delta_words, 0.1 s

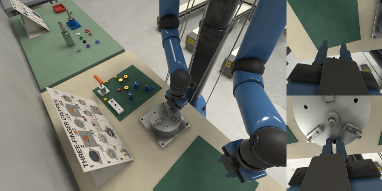R 125 667 382, 1 100 0, -66 1 75, 15. L 246 540 90, 0 100 0, -26 0 97, 35. Base. Camera 763, -4 82 57, 100 5 0

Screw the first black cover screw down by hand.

R right 0 ccw 27 L right 0 B500500500
